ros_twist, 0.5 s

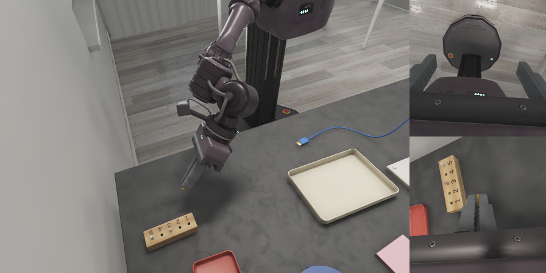R 537 -699 73, 8 -65 -75, -93 23 -30, 4. L 307 -24 313, 0 0 -100, 0 -100 0, 110. Camera 857 -777 525, -66 27 -70, 44 89 -8

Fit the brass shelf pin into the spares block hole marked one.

right_twist: {linear: {x: 0.015, y: -0.015, z: 0.021}, angular: {x: 0.35, y: -0.40, z: -0.45}}
right_gripper: {position: 0.000}
left_twist: {linear: {x: 0.000, y: 0.000, z: 0.000}, angular: {x: 0.00, y: 0.00, z: 0.00}}
left_gripper: {position: 0.110}
